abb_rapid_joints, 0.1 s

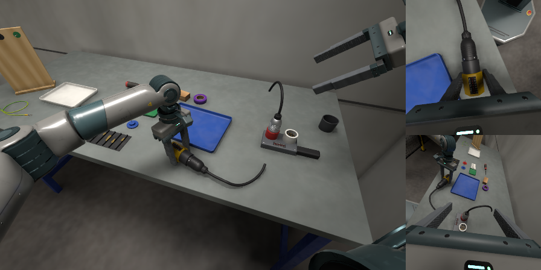R joints -3 75 42 110 -72 86 -36, 497 -511 1128, 57 49 -66, 76 -62 19, 128. L joints 77 3 -83 81 -98 92 109, 578 -109 842, -10 -6 -99, -53 85 0, 59. Torso joints 658. Camera 131 -32 1386, 67 -24 -70, -35 -94 0
T_ROB_R: MoveAbsJ [-3.3,75.5,41.8,109.8,-72.2,85.8,-35.7], vmax, fine, tool0;
T_ROB_R: g_MoveTo 128.0;
T_ROB_L: MoveAbsJ [77.3,3.0,-82.6,80.8,-97.6,92.1,108.6], vmax, fine, tool0;
T_ROB_L: g_MoveTo 59.4;
Set_torso [657.6];

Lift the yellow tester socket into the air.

T_ROB_L: MoveAbsJ [77.3,2.8,-82.6,80.5,-97.4,92.3,108.5], vmax, fine, tool0;
T_ROB_L: g_MoveTo 44.4;
